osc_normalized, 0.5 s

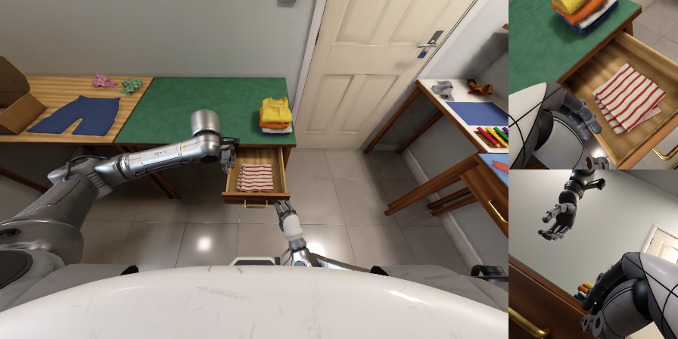R 392 -100 775, 84 22 -50, 48 13 86, 5, tips 17 40 134, 25 62 135, 7 61 135, -11 62 132. L 504 103 900, -40 0 -92, -91 16 39, 31, tips 15 -27 134, 25 -74 135, 7 -74 135, -11 -74 132. Base. Head 0 56. Camera 125 0 1459, 56 0 -83, 0 -100 0

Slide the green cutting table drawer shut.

[0.094, 0.000, -0.234, 0.040, -0.133, 0.003, 0.90, 0.000, 0.000, 0.000, 0.000, 0.000, 0.000, 0.000, 0.000, 0.000, 0.000, 0.000, 0.000, -0.043, 0.008, 0.014, -0.001, 0.046, 0.000, 0.41, 0.000, 0.000, 0.000, 0.000, 0.000, 0.000, 0.000, 0.000, 0.000, 0.000, 0.000, 0.000, 0.000, 0.000, 0.000, 0.000, 0.000]
